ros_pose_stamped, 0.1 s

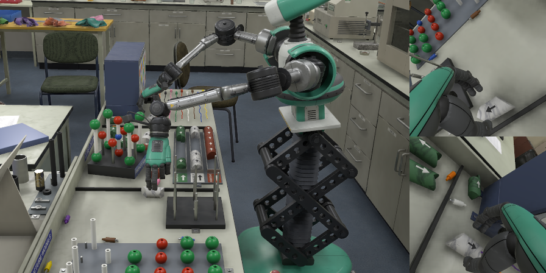R 626 -226 855, -2 -17 -99, 99 -16 0, 50, tips 15 14 125, 24 79 125, 6 80 126, -10 40 66, -21 39 60. L 573 484 863, -1 -23 -97, -5 -97 23, 51, tips 15 -14 124, 24 -80 126, 6 -80 126, -10 -40 66, -22 -39 59. Base. Camera 492 1932 1562, -5 -93 -36, -100 4 3
right_pose: {position: {x: 0.6256, y: -0.2260, z: 0.8550}, orientation: {x: 0.760, y: 0.645, z: -0.063, w: 0.055}}
right_gripper: {position: 0.0502}
right_thumb: {thumb_x: 0.0146, thumb_y: 0.0144, thumb_z: 0.1246}
right_index: {index_x: 0.0237, index_y: 0.0795, index_z: 0.1255}
right_middle: {middle_x: 0.0063, middle_y: 0.0796, middle_z: 0.1256}
right_ring: {ring_x: -0.0101, ring_y: 0.0403, ring_z: 0.0658}
right_little: {little_x: -0.0211, little_y: 0.0392, little_z: 0.0595}
left_pose: {position: {x: 0.5728, y: 0.4840, z: 0.8632}, orientation: {x: 0.993, y: -0.026, z: -0.004, w: 0.114}}
left_gripper: {position: 0.0508}
left_thumb: {thumb_x: 0.0148, thumb_y: -0.0141, thumb_z: 0.1244}
left_index: {index_x: 0.0236, index_y: -0.0798, index_z: 0.1255}
left_middle: {middle_x: 0.0063, middle_y: -0.0801, middle_z: 0.1256}
left_ring: {ring_x: -0.0097, ring_y: -0.0404, ring_z: 0.0662}
left_little: {little_x: -0.0215, little_y: -0.0394, little_z: 0.0592}
base: {forward: 0.0000, left: 0.0000, turn_left: 0.000}

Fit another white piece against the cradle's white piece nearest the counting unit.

right_pose: {position: {x: 0.6253, y: -0.2273, z: 0.8388}, orientation: {x: 0.760, y: 0.645, z: -0.063, w: 0.056}}
right_gripper: {position: 0.0501}
right_thumb: {thumb_x: 0.0146, thumb_y: 0.0162, thumb_z: 0.1246}
right_index: {index_x: 0.0237, index_y: 0.0781, index_z: 0.1255}
right_middle: {middle_x: 0.0063, middle_y: 0.0781, middle_z: 0.1256}
right_ring: {ring_x: -0.0101, ring_y: 0.0404, ring_z: 0.0656}
right_little: {little_x: -0.0213, little_y: 0.0393, little_z: 0.0589}
left_pose: {position: {x: 0.5730, y: 0.4838, z: 0.8630}, orientation: {x: 0.993, y: -0.027, z: -0.004, w: 0.114}}
left_gripper: {position: 0.0514}
left_thumb: {thumb_x: 0.0149, thumb_y: -0.0140, thumb_z: 0.1244}
left_index: {index_x: 0.0236, index_y: -0.0801, index_z: 0.1255}
left_middle: {middle_x: 0.0067, middle_y: -0.0804, middle_z: 0.1255}
left_ring: {ring_x: -0.0097, ring_y: -0.0405, ring_z: 0.0663}
left_little: {little_x: -0.0211, little_y: -0.0395, little_z: 0.0590}
base: {forward: 0.0000, left: 0.0002, turn_left: 0.000}
